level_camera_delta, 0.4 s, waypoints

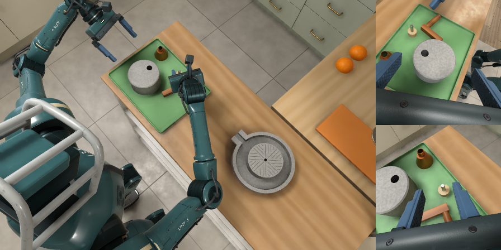R -18 952 530, -20 65 73, 96 -3 28, 44. L -222 896 599, 61 68 -41, -53 -3 -85, 110. Base. Camera 1971, 1 95 32, 100 -1 0

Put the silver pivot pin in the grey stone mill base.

R496532529498503501500 L505535501507515502500 B499500500
